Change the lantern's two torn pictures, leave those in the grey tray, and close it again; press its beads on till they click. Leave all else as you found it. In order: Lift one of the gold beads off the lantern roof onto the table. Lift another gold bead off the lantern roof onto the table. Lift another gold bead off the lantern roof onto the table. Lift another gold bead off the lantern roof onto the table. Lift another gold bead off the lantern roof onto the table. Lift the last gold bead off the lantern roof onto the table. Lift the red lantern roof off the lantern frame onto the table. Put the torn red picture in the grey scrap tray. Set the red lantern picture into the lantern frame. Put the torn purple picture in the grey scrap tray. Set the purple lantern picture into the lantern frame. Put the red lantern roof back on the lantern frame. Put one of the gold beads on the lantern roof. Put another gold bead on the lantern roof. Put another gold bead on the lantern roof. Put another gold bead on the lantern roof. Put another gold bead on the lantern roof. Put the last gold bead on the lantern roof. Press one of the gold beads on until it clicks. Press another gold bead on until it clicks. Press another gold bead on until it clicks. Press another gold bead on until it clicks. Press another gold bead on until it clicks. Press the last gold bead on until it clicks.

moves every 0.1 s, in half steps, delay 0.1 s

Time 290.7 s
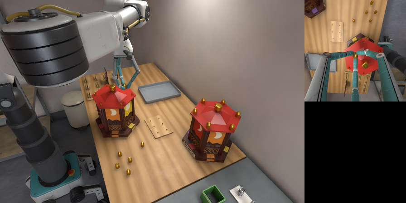C538 R471605402500600501400500503011t500489698i510505700m488507700e453528312

R517576393
R515590406
R512604418t500506498i486497495m512492495
R510612430
R509620442m512493495
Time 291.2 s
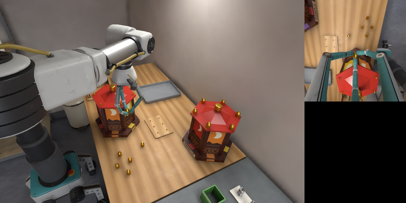C538 R475623381500600500400500503012t500489698i509505700m488507700e443537298

R507626455m513494495
R504630467t500503499i490496496m510496496e500524498
R501632478m511496496
R500620486t500504499i489495496m512495496
R497602492t500506498i488495495m513495495
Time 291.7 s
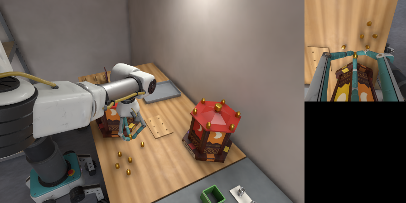C538 R477650372499600500400499503012t500488699i509506700m487506699e443543299

R498574496t500507498i486494495m514494495
R496550500t500505499i488495496m512495496
R498526500t500503499i490496496m510496496
R498512502
Rm510496497
